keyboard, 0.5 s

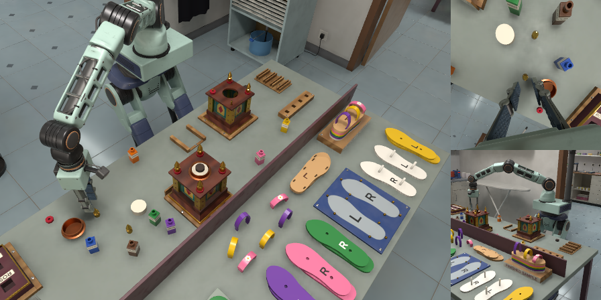R -355 880 550, 1 100 0, 4 0 -100, 32. Base. Camera 1746, 4 75 66, 100 -6 0

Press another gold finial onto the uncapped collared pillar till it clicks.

> d2 f40 w2
